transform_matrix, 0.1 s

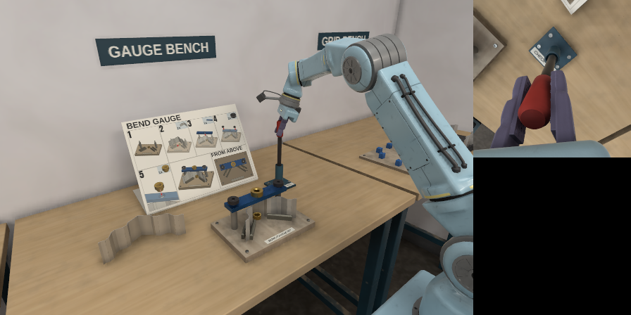R 671 -71 205, 17 29 -94, 86 -50 0, 21. Camera -10 550 492, 77 -51 -39, -56 -83 -3
matrix: 0.474 0.863 0.173 0.671 0.812 -0.504 0.294 -0.071 0.341 0.002 -0.940 0.205; gripper: 0.021

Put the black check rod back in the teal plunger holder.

matrix: 0.474 0.863 0.172 0.671 0.811 -0.505 0.295 -0.071 0.342 0.000 -0.940 0.202; gripper: 0.000
